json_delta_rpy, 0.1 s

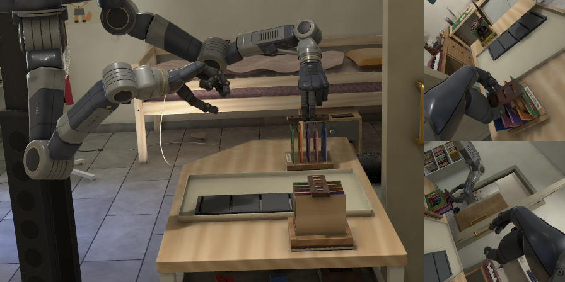R 515 -208 1112, 69 33 -64, 23 75 63, 36, tips 15 21 124, 24 72 126, 6 72 126, -10 40 66, -21 39 60. L 643 164 989, 1 0 -100, -27 96 0, 32, tips 15 -21 124, 24 -68 125, 6 -68 125, -10 -42 56, -22 -41 51. Base. Camera 1021 -1679 1446, -32 91 -27, 95 32 -6

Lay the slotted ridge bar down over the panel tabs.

{"left": {"position": {"x": -0.4, "y": 0.2, "z": -3.5}, "grip": 0.18}}
